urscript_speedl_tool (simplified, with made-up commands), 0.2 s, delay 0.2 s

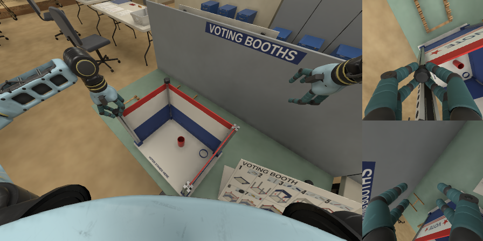R 425 304 335, 11 85 52, -6 52 -85, 56, tips 19 -37 131, 19 36 131, -19 36 131, -19 -36 131. L -283 415 326, 0 100 0, 93 0 36, 13, tips 19 13 132, 19 -16 132, -19 -14 132, -19 13 132. Base. Camera 782, 0 83 56, 100 0 0

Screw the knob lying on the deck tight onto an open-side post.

right: speedl(in_tool([0.000, 0.000, 0.000, 0.00, 0.00, 0.00]), a=5)
right: rq_move(125)
right: set_thumb([0.000, 0.000, 0.000])
right: set_index([0.000, 0.000, 0.000])
right: set_middle([0.000, 0.000, 0.000])
right: set_ring([0.000, 0.000, 0.000])
left: speedl(in_tool([0.001, -0.001, -0.003, 0.00, 0.00, 1.59]), a=5)
left: rq_move(255)
left: set_thumb([-0.005, -0.012, -0.008])
left: set_index([0.000, 0.022, -0.008])
left: set_middle([0.000, 0.019, -0.007])
left: set_ring([0.000, -0.019, -0.008])
set_base([0.000, 0.000, 0.00])
